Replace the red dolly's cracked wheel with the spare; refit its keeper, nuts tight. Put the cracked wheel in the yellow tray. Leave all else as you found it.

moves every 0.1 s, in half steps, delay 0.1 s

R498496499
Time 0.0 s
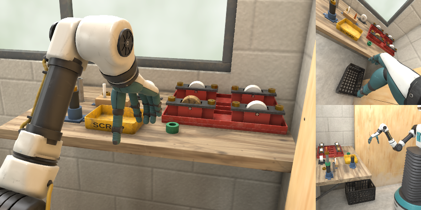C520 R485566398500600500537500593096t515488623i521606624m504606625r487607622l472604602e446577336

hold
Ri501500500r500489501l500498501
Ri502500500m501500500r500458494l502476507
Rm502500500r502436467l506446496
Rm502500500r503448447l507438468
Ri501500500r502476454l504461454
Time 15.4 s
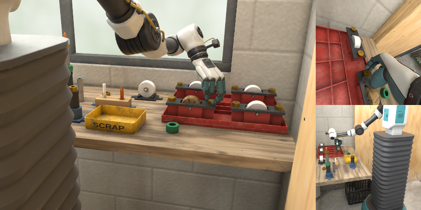C520 R545581494500600500557500418022t515527624i524565625m506564625r490540566l478539560e486523448

R496496499500494500500t500498500i500496500m500501499
R496498499500486500500i500496500
R497498497500468500500t500507498i500497499m500495498r500500499l500500499
R498496499502448501500t501515497i499495498m500491498r500500497l501500497
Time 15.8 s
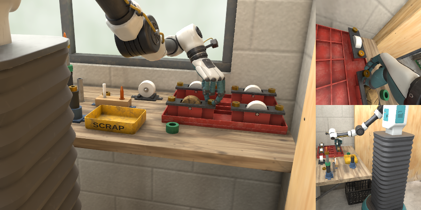C520 R545581494500600500562500421022t515526624i524562626m506564625r490540566l478539560e486524446

R498496499502422501500m500492498
R498496499500402500500t501514497i499493498m500492498r500500497
R499496497501392498500i499493498m500492497r500500497l501500497
R499496497501388498500t500514496
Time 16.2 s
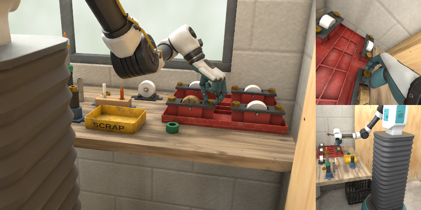C520 R545581494500600500590500456018t516529624i524562625m506562625r490540563l479539557e485534432

R499496497500388500500t500515496r500500497
R498496499500390500500t500518494i498492497m499492496r500500497l500500498
R498496499500390500500t500520494i498491497m499490496l500500498
R498496499500388500500t501521493r500501497l500500498
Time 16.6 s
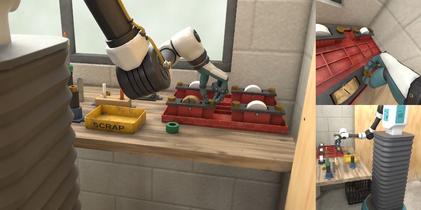C520 R545581494500600500596500528018t516529624i524562625m506562625r490540560l479539555e491540411

R499496497502390501500t500520493l500501498
R499496497502394501500
R499496497502400501500
R500496500500408500500r500501499l500501499
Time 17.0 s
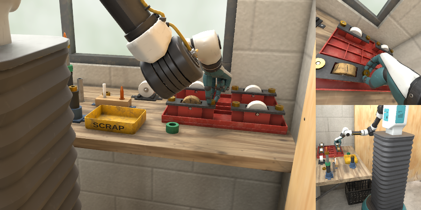C520 R545581493501600500552500585017t516530624i523563625m506562625r490541557l479540552e505533396

R501496498499414502500
R500496500499416502500
R501496498499418502500t500519494m500489495r499501499l500501499
R501496498499414502500
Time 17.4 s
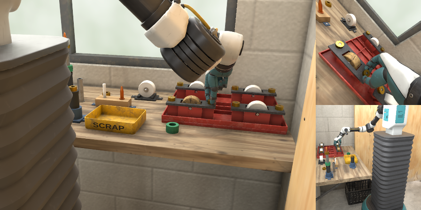C520 R545581494501600500495500600017t516530624i523563625m506562625r490541557l478541551e515524397

R501496498500410500500
R500496500500412500500
R500496500498420499500
R498494499497438501500
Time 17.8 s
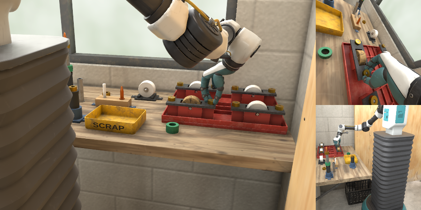C520 R545581494501600501436500577018t516530624i524563625m506562625r490542556l478542551e516520411

R498494499497466501500
hold
Rt498519494r500501500
hold
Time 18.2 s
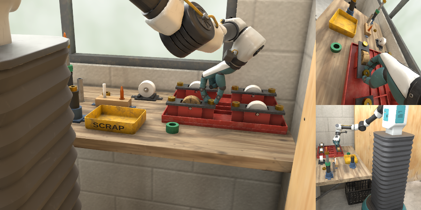C520 R545581494500600500421500561018t517530624i524563625m506562625r490542556l478542551e514517423

R499496497500502500500t498515496i499493498m500492497
R499494497500506500500t500505499i500498499m500497499
R499494497500514500500t501499500i500501500m500501500r500499500
R501494498498538499500t501497500i500503500m500503500
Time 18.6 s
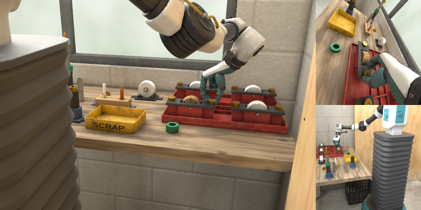C520 R545581494501600501422500563019t516529624i524563625m506563625r490543556l478542551e514518422

R499494497498564499500t500495500i500505500m500505500
R497494497500582500500t499495500i500506500m500507500r500500503l500498504
R495492496502586501500t499497500m500505500r500499504l500499503
R494494498502586501500t499499500i500502500r500499508l501498506
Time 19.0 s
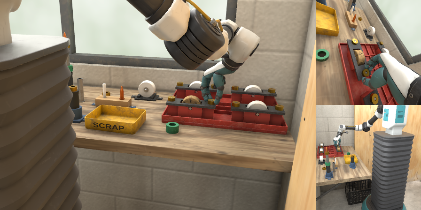C520 R546581493501600499455501589030t516524624i524569625m506569625r490542557l478541552e517521408

R496496501502584501500l501499502
R496496501502584501500l500500502
R497498501502586501500r500500502l500500502
R497498501500588500500r500500502
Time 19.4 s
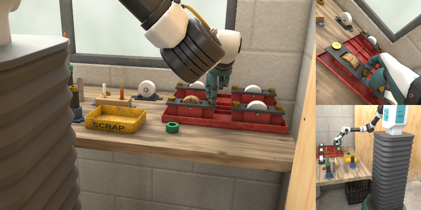C520 R545580493501600500510500599032t515524624i524570625m506570625r490541564l478540556e515524396

R497498501500592500500
R497498501500602500500l501500502
R498498499500608500500
R498500499500612500500
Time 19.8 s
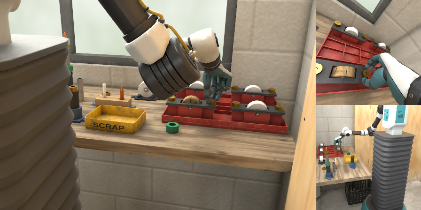C520 R545580493500600501567499575032t515524624i524570625m506570625r490541566l479539558e504534397

R498500499498612499500
R497500501497610501500
R497498501497610501500
R497500501497610501500
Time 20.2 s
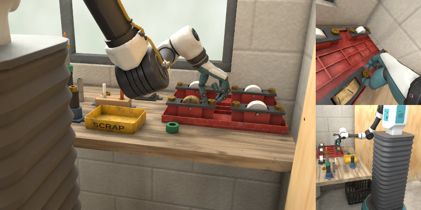C520 R545580493500600501599500511032t515524624i524570625m506570625r490541566l479540559e490540413

R496500501497610501500
R496500499497610501500
R496498499498602499500
R496498499498588499500
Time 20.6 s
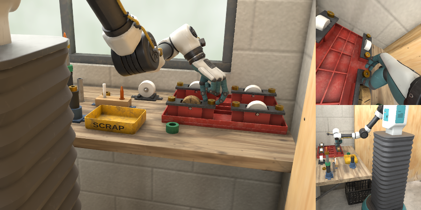C520 R545581494500600501586501449032t515524624i524570625m506570625r490541566l479540559e485533434

R497496497498560499500
R497494497500530500500
hold
hold
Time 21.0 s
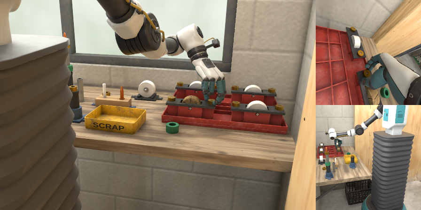C520 R545581494501600500555500417032t515524624i524570625m506570625r490541566l479540559e486523448

hold
Rt500505500i500495500m500495500
R499498497499498502500
Ri500495500m500495500
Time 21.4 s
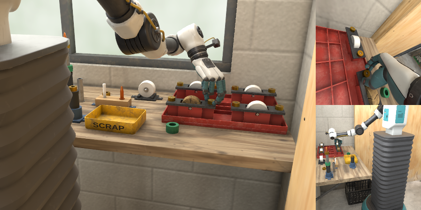C520 R545581494501600500555500417030t515524624i524569625m506569625r490541566l479540559e486523448

R499496497500498500500t499504500i500495500m500495500
Rt499499500i500495500m500495500
R497496497500498500500t500499500i500495500m500499500
R497496497500492500500t500502500i500499500m500499500
